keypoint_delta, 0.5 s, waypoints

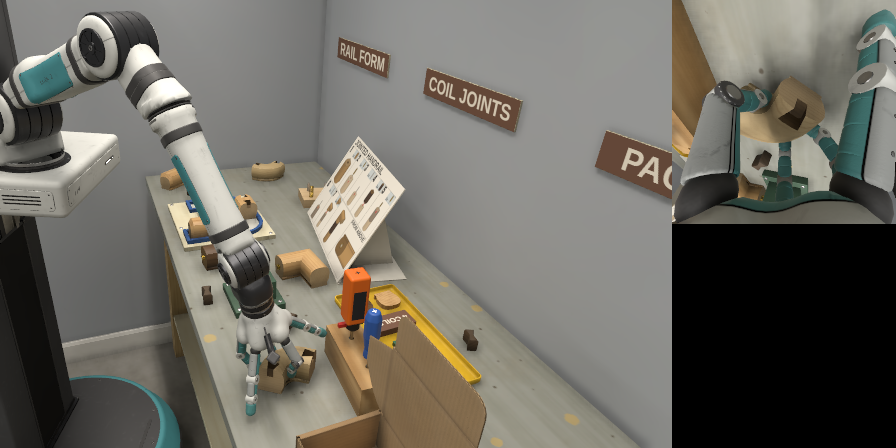R -64 702 769, 23 97 11, -79 12 60, 51, tips 0 -35 146, 106 -35 135, 18 27 146, -18 27 146, -104 -34 137. Base. Camera 1520, 3 45 89, 100 -7 0

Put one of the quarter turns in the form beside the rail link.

R493435525496497511510501475t500527486i494502505m487479488r513478488l504502504 B500500500
